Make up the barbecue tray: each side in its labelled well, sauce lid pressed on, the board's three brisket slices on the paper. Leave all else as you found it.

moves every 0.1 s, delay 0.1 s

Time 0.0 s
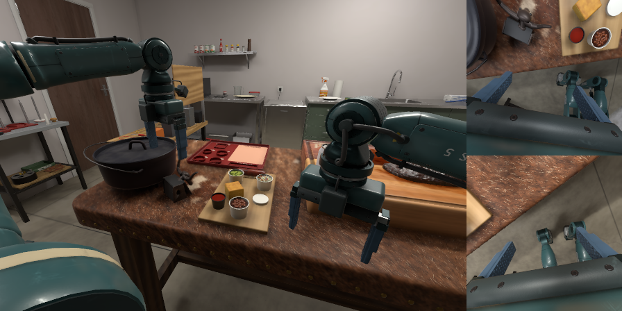C523 R539569315501600500579500439110e586527258 L454547364500600500579500439110e405504309

hold
R500497500 L500497500
R500490500e500491500 L500490500e500491500
R500482500e500482500 L500482500e500482500
R500475500e500476500 L500476500e500476500
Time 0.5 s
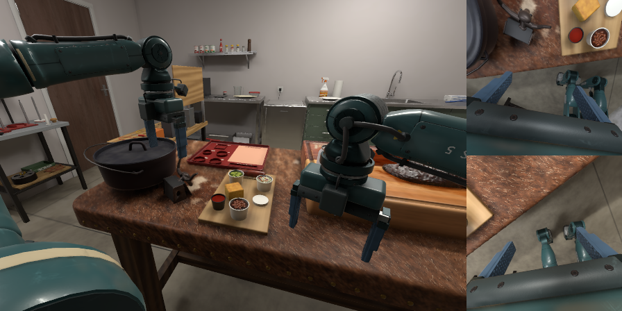C523 R539568315501600500579500439110e586527258 L454546364500600500579500439110e405504308

R500474500e499475500 L500474500e501476500
R500474500e499476500 L500474500e501476499
R500479500e500479500 L500478500e500478500
R500485500e501481500 L500485500e498481501
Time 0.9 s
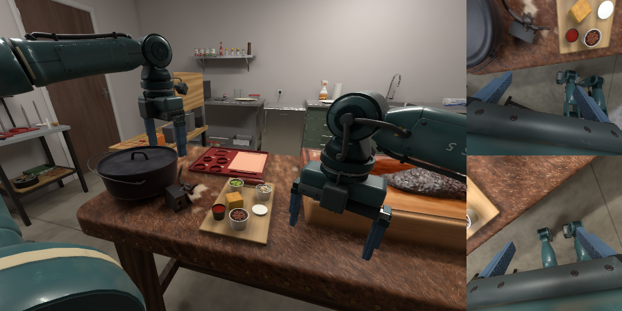C523 R539567315501600500579500439110e586527258 L454545364500600500579500439110e405505308

L500494500
R500499500
hold
hold
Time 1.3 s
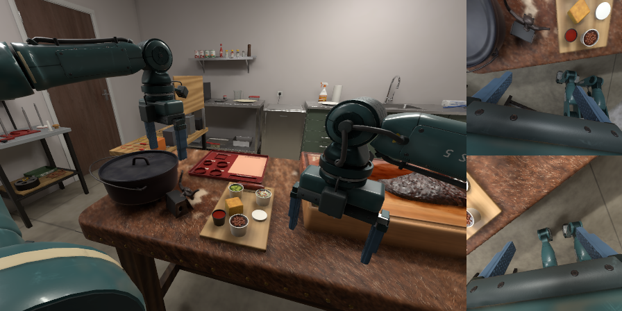C523 R539569315501600500579500439110e586527258 L454547364500600500579500439110e405504309

hold
hold
B500502498
B499505495
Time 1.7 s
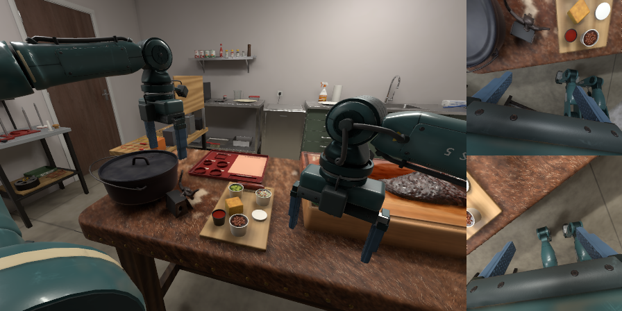C523 R538569315501600500579500439110e586527258 L454547364500600500579500439110e405504309

B498508492
B498511489
B498515486
B497518483
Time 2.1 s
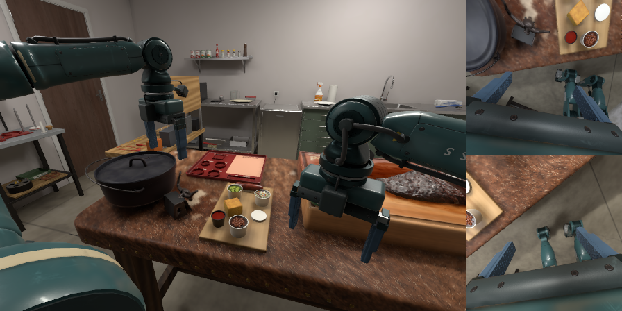C523 R538569315501600500579500439110e586527258 L454547364500600500579500439110e405504309

B497521480
B496523477
B496526474
B496528472
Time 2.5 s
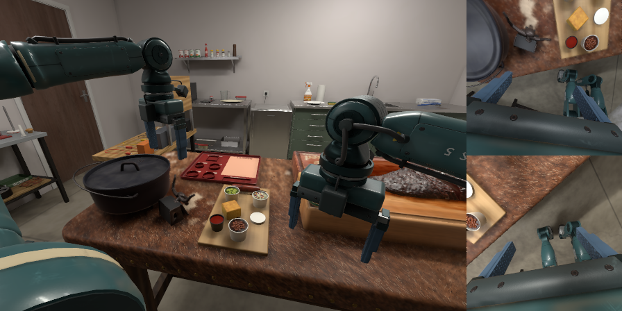C523 R538569315501600500579500439110e587527259 L454547364500600500579500439110e405504307

B496531469
B495533468
B494536465
B494537464
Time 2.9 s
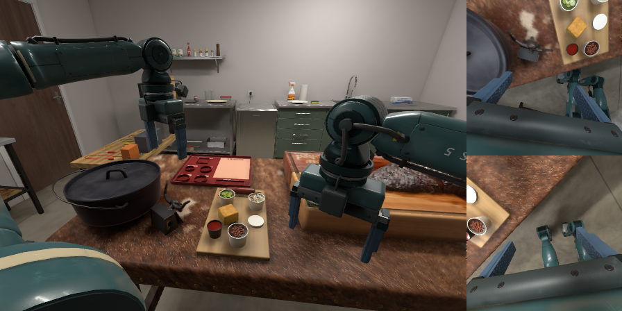C523 R538569315501600500579500439110e586527258 L454547364500600500579500439110e405504309

B495538462
B495539461
B494540461
B494541460
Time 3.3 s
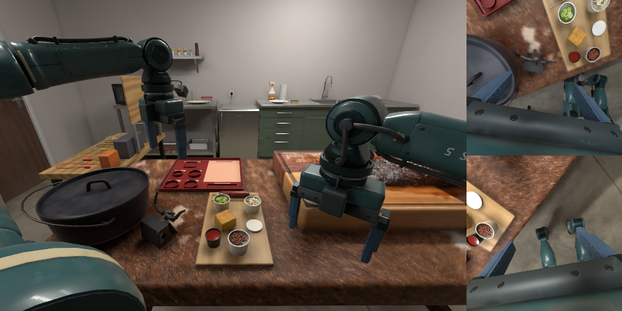C523 R538569315501600500579500439110e587527259 L454547364500600500579500439110e405504306

B494541460
B494541460
B494541459
B494541459
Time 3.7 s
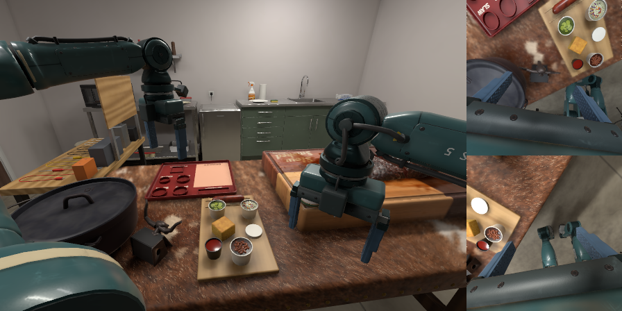C523 R538569315501600500579500439110e587527259 L454547364500600500579500439110e405504306

B495540461
B495539462
B495538463
B494537464
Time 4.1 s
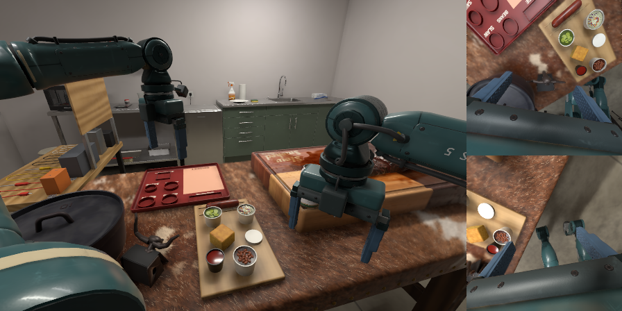C523 R538569315501600500579500439110e587527259 L454547364500600500579500439110e405504306

B494535466
B495533468
B496531470
B496529472
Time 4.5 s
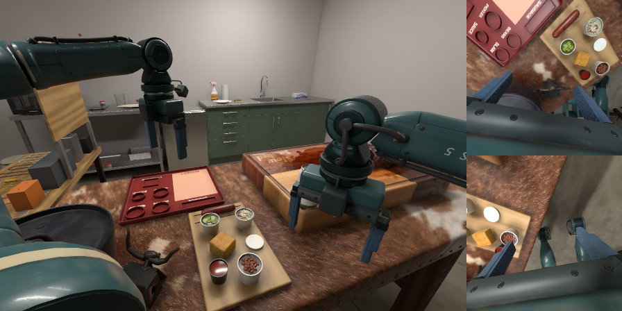C523 R538569315501600500579500439110e586527258 L454547364500600500579500439110e405504309

B496526474
B496523477
B497520480
B497517483
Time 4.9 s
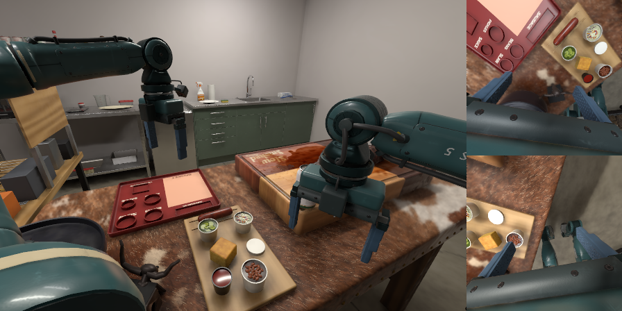C523 R539569315501600500579500439110e586527258 L454547364500600500579500439110e405504309

B498514486
B498511489
B499508492
B499504496
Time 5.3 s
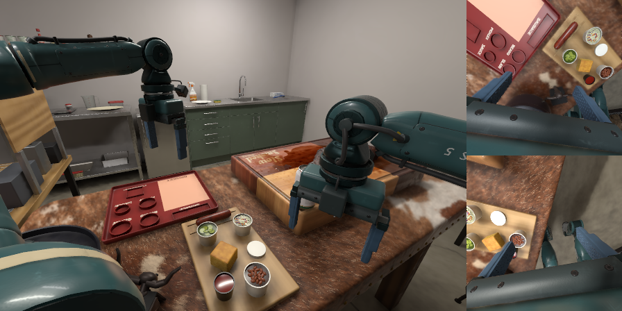C523 R539569315501600500579500439110e586527258 L454547364500600500579500439110e405504308

hold
hold
hold
hold
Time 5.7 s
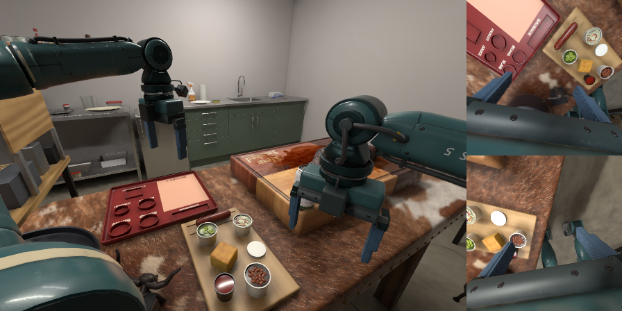C523 R538569315501600500579500439110e586527258 L454547364500600500579500439110e405504309

R507500493 L504508498500498500497
R517500484 L509517496500494500491
R529500473 L516529494500490500500
R538500465 L521539492500487500493
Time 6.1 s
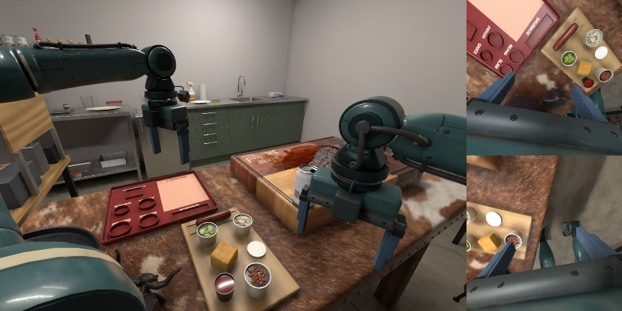C523 R545569308501600501579500439110e593527253 L458554362500600500584500445101e405505309

R542500461 L523545490500486500500
R543500460 L524546490500485500493
R542500461 L524545490500485500500
R540500462 L524545490500485500494
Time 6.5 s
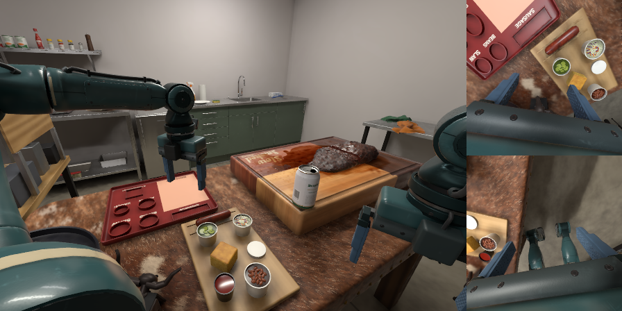C523 R560569294501600501579500439110e605529240 L467570359500600500592500462087e407506312

R533500469 L524546490500485500500
R523500478e513501472 L523543491501486499497e523496515
R511500489 L518534493501489499500
L512522495500492499500
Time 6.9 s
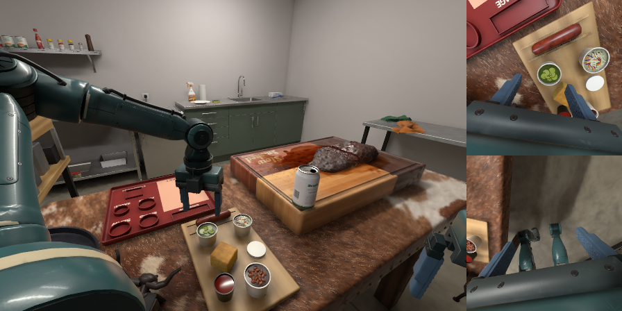C523 R572569282500600501579500439110e614531224 L476589354500600500598500481078e415505319

R500500500 L506511498
hold
hold
L500499500
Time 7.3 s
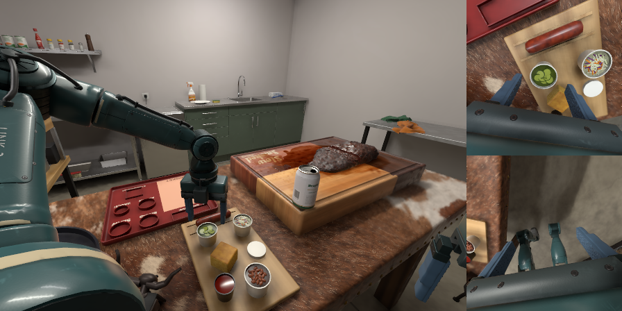C523 R572569282501600500579500439110e615531223 L478593353500600500599500486078e419504321

L500501500
L500507499
L499514499500500500495
L499522499
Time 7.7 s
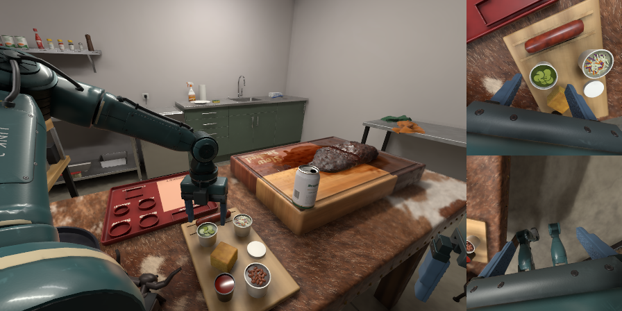C523 R572569282501600500579500439110e615531223 L478596353500600500599500486077e420505322

L499526499500500500492
L500523500
L500518500
L500509500
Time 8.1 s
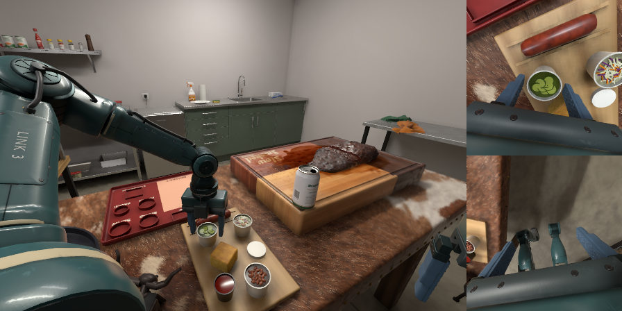C523 R572569282501600500579500439110e615531223 L478605353500600500599500486069e422508325

L500504500
hold
L500500500500500500482
hold
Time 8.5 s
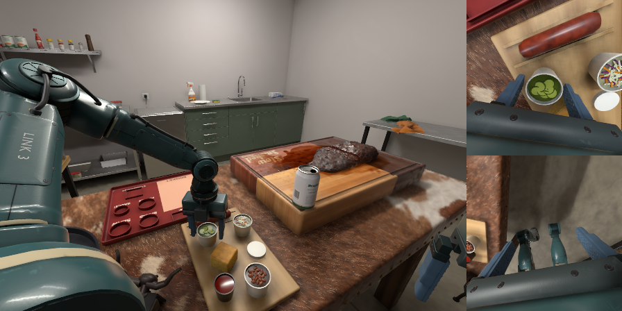C523 R572569282501600500579500439110e615531223 L478606353500600500599500486064e422508326

hold
hold
hold
L500500500500500500493
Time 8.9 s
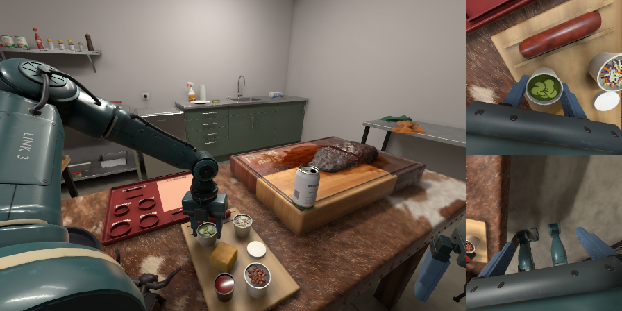C523 R572569282501600500579500439110e615531223 L478606353500600500599500486056e422508326

L500500500500500500504
hold
hold
hold
